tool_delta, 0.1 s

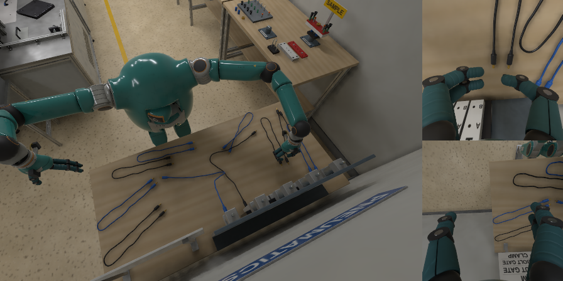R -572 720 226, 0 100 0, 92 0 40, 126, tips 0 -75 146, 12 74 147, -12 74 147. L 394 903 383, 3 99 -13, 98 0 21, 26, tips 0 22 130, 12 -21 131, -12 -21 131. Base. Camera 974, 2 88 47, 100 -2 0

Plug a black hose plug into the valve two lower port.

R500502499500500500500 L500501501500500500501t500500500i500499500m500500500 B501489500
